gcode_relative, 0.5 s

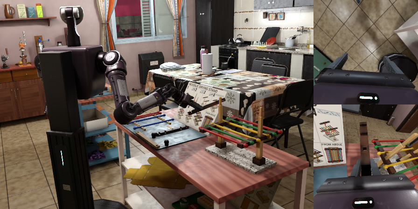R 320 -617 221, 35 -76 -55, -74 -59 33, 27. L 386 462 66, 13 9 -99, 0 -100 -9, 110. Base. Camera -1305 -993 725, 89 35 -27, 35 -93 -5

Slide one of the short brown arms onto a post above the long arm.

T1 G91 G1 X-27.5 Y-79.6 Z85.0 A-2.8 B6.7 C-8.5 S0.4
T2 G91 G1 X0.1 Y-0.3 Z0.2
